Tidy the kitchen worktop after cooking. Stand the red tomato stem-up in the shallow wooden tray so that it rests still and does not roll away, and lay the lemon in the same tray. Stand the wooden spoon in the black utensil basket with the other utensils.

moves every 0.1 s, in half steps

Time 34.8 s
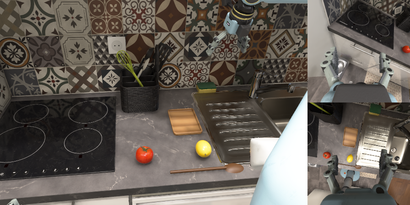C534 R560588458489593534594498534104e642532413 L406638333473554579588480543104e482626239

R502500501 L502498501
R501504496496508505500
R498510491490522512500
R496516486486536519500
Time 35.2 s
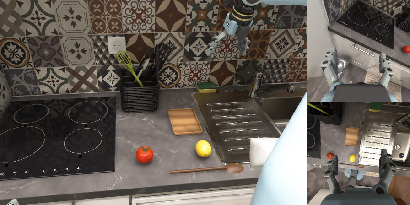C534 R560590457488594531597504525104e642534414 L406638333473555579588479543104e482626239

R494520484481546521500
R491522481478552525500e499588510
R485524479476556524500e503540503
R480526477474558525500e498490501
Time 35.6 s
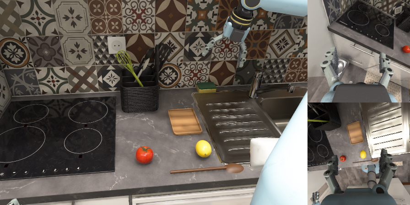C534 R557594453482596522597522487104e643546415 L406638333473555579588480543104e482626239

R482524478474558524500e501484502
R480522475472558523500e498500501 Le501500498
R480522477473558521500e501536502
R481522480471560520500e494558505 L502496501
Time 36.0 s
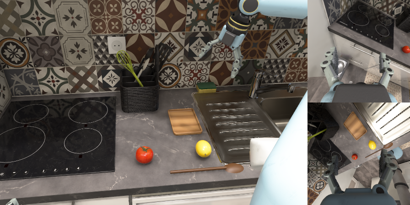C534 R552599448474596513578529445104e643545415 L406637333473554580588480543104e481626239

R478526477469560520500e493584504
R477522479468560517500
R475522478468558515500
R473522479469558514500
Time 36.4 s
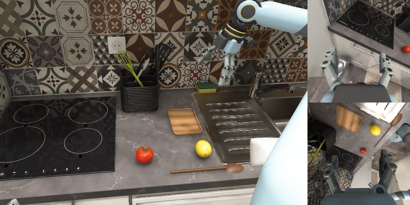C534 R547604444467594504545520413104e641560415 L406638333473555579588479543104e482626239

R473522479467558513500
R471522479465560512500
R471522479466560510500
R471520479466558509500
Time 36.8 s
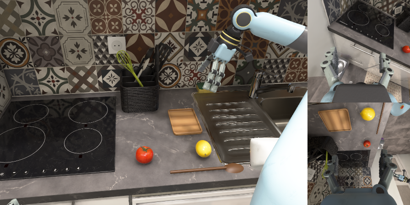C534 R541608440460591498504499400104e637573415 L406638333473555579588480543104e482626239

R470520481464558508500
R468520482464558508500
R468520482462558507500
R468520482463556506500
